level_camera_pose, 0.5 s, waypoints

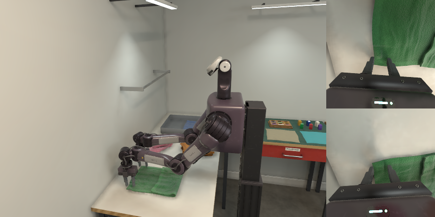R -172 881 1463, 7 100 -2, 96 -8 -26, 40. L -234 882 1242, 8 100 -2, 96 -8 -26, 37. Base. Camera 1713, -1 31 95, 100 4 0
R457720616507600498596492474040 L442721561508600498596492474037 B500500500

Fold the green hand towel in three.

R456721616508600498596492474040 L441721561507600498596493474040
